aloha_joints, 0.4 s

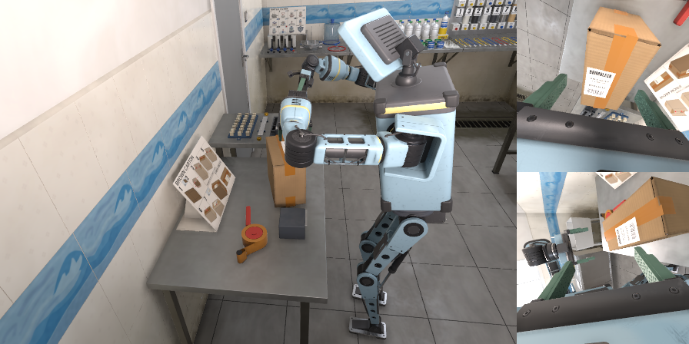R joints 79 64 -52 95 132 -73 -161, 473 -259 433, 10 86 -50, 20 -50 -84, 96. L joints 104 24 -84 105 90 -78 15, 435 0 353, 13 -30 -94, 91 41 0, 110. Torso joints 505. Base. Camera 141 1250 1044, 29 -78 -56, -95 -31 -7
[1.822, 0.416, -1.462, 1.825, 1.575, -1.361, 0.268, 1.00, 1.375, 1.121, -0.912, 1.656, 2.297, -1.279, -2.815, 0.87, 0.505, 0.000, 0.000, 0.000]

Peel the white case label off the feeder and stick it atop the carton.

[1.823, 0.421, -1.459, 1.829, 1.581, -1.364, 0.268, 1.00, 1.380, 1.118, -0.911, 1.656, 2.296, -1.284, -2.807, 1.00, 0.505, 0.000, 0.000, 0.000]
